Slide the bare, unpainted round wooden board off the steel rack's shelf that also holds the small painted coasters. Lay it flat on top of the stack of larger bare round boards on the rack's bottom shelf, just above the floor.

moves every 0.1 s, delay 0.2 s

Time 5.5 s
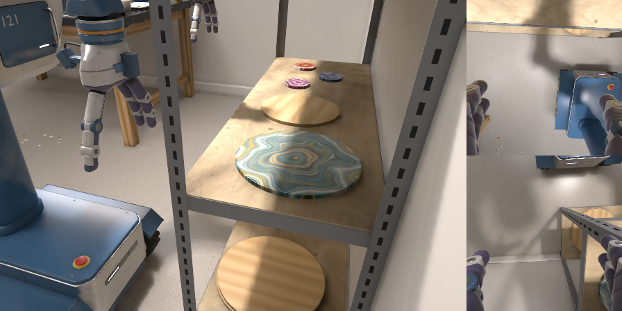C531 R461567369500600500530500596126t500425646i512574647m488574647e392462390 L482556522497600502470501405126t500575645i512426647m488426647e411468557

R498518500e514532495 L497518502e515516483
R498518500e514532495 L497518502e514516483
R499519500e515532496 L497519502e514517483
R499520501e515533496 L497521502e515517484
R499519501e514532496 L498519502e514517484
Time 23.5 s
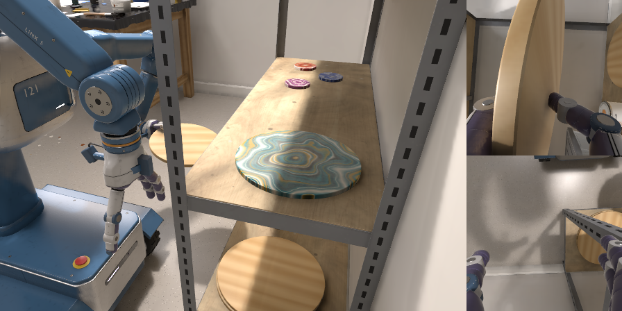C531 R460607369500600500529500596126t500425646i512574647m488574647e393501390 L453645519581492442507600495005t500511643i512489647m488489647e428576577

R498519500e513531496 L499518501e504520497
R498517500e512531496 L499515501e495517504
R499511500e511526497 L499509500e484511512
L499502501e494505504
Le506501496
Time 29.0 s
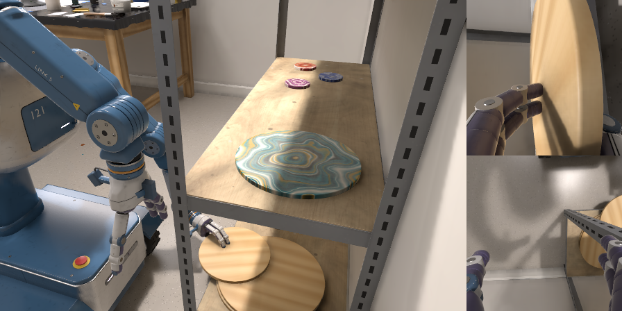C531 R460618369500600500529500596126t500425646i512574647m488574647e392515390 L496731475571520433485598514005t500515646i512492645m488492645e436639509

L498497500500500500500t500469482i500521489
L498496500501500501500
hold
hold
hold
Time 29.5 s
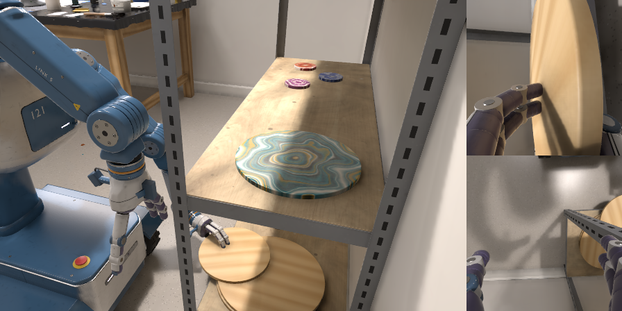C531 R460618369500600500529500596126t500425646i512574647m488574647e392515390 L496731475571520433485598514006t500515646i512492645m488492645e435640509

hold
Lt500474486i500517491m500518491
Lt500490496i500507497m500507497
Lt500501500i500499500m500499500
Lt500503500i500497500m500497500
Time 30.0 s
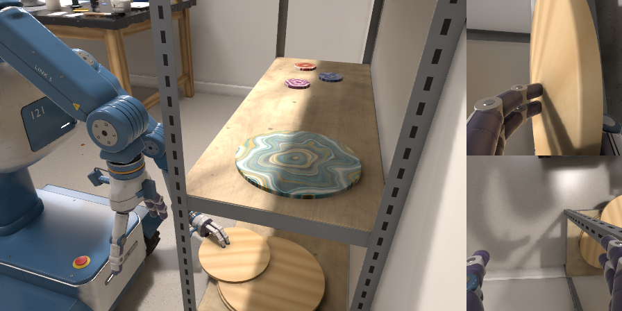C531 R460618369500600500529500596126t500425646i512574647m488574647e392515390 L496731475571520433485598514006t500515646i512492645m488492645e435640509

Lt500504500i500495500m500495500
Lt500507499i500489500m500489500
Lt500507499i500490501m500490501
Lt500506499
L499498500i500497501
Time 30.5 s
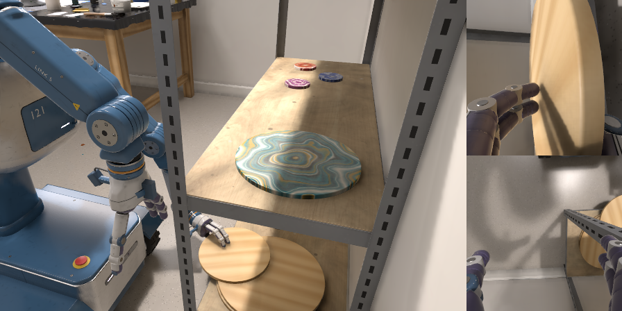C531 R460618369500600500529500596126t500425646i512574647m488574647e392515390 L496731475571521433485598514023t500523645i512482645m488482645e435639509

hold
hold
Lt500502501
hold
L499497500
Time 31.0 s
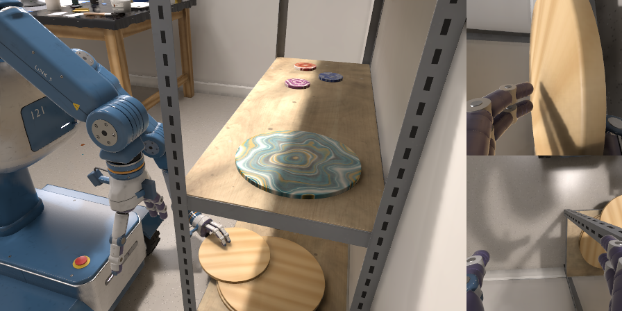C531 R460618369500600500529500596126t500425646i512574647m488574647e392515390 L496731475571521433485598514027t500524644i512479646m488479646e435639509

L498497500t500502501
L496497503t500502501
L492498507501500500500
L486498512502500502500t500501501
L479498517504500504500t500498500
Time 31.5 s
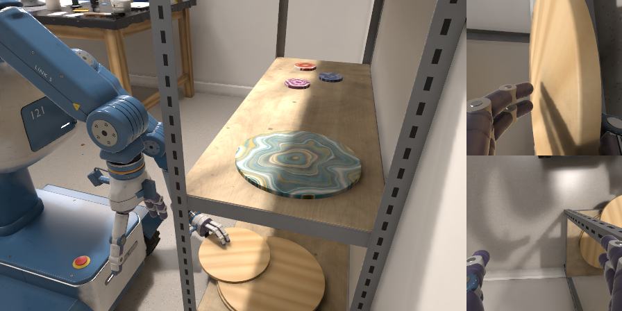C531 R460618369500600500529500596126t500425646i512574647m488574647e392515390 L494731477571521433484598515029t500525646i512479646m488479646e436639509

L474498519506501507500t500497499
L472498519509501509500t500497499
L474496515511500511500t500498500
L478494511511500512500
L485491504510501511500
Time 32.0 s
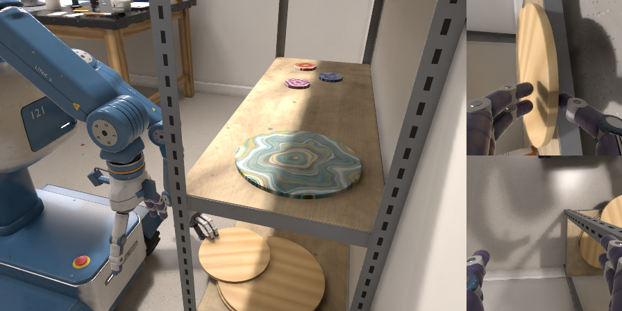C531 R460618369500600500529500596126t500425646i512574647m488574647e392515390 L483731485568537437473593526026t500523645i512479646m488479646e444630512

L492490498508501509500
L497490497506500507500
L499493497504500504500
L499496498
hold
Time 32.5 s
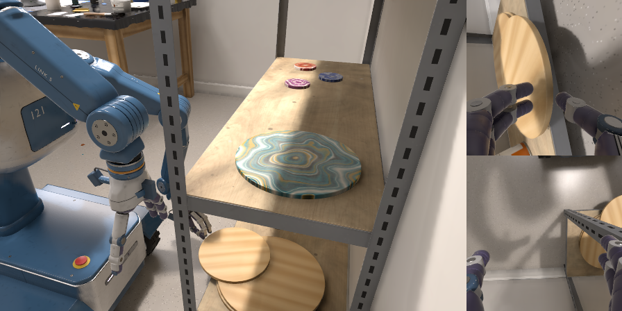C531 R460618369500600500529500596126t500425646i512574647m488574647e392515390 L477727486560558444458582539026t500522646i512479646m488479646e454614512

hold
hold
hold
L500499501
L500500501
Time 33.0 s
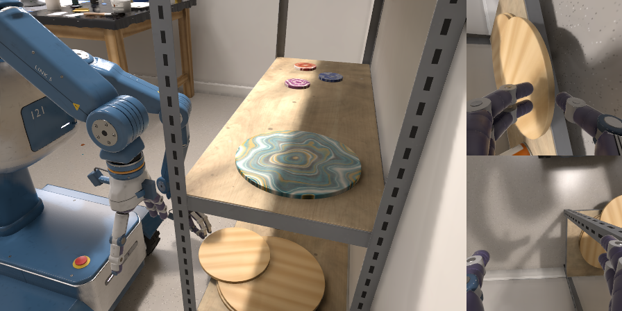C531 R460618369500600500529500596126t500425646i512574647m488574647e392515390 L477727486560558444458582540026t500522646i512479646m488479646e454613511

hold
hold
hold
L503498497
L508497493499501500500
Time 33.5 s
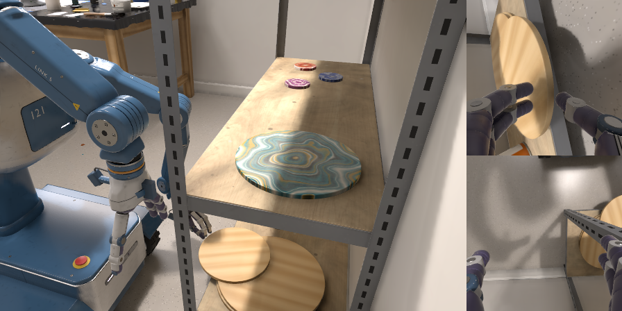C531 R460618369500600500529500596126t500425646i512574647m488574647e392515390 L477727486560558444458582540026t500522646i512479646m488479646e454613512

L515497488
L520497485500500500500
L525496482
L528496480
L528495479
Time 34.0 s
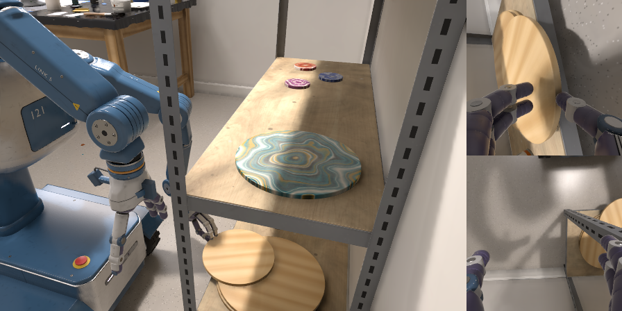C531 R460618369500600500529500596126t500425646i512574647m488574647e392515390 L486726480559558444458582539026t500523646i512479646m488479646e455611507

L529495479
L529496479
L528497480
L525497481t500498499
L520497485
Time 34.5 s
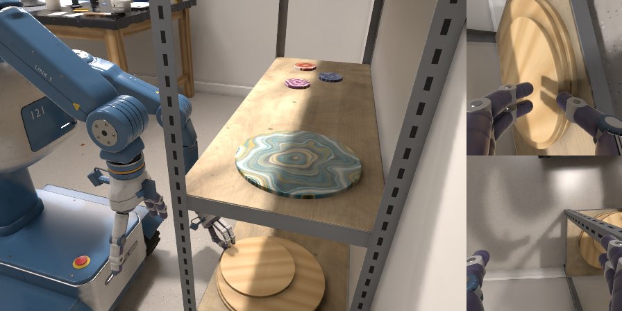C531 R460618369500600500529500596126t500425646i512574647m488574647e392515390 L502725468559558444458582539026t500523646i512479646m488479646e454610500

L514498489
L508498494
L503498497
hold
hold
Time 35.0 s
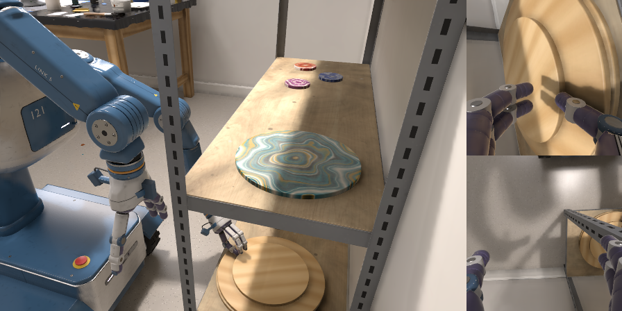C531 R460618369500600500529500596126t500425646i512574647m488574647e392515390 L509725463559558444458582539025t500522645i512479646m488479646e453611498

hold
hold
L498499500
Lt500500501
hold
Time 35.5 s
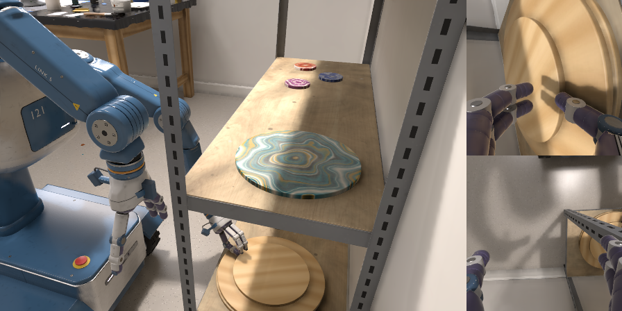C531 R460618369500600500529500596126t500425646i512574647m488574647e392515390 L509725463559558444458582540025t500521645i512479646m488479646e453611498

hold
Lt500501500
hold
L496496502
L491493505t500501500
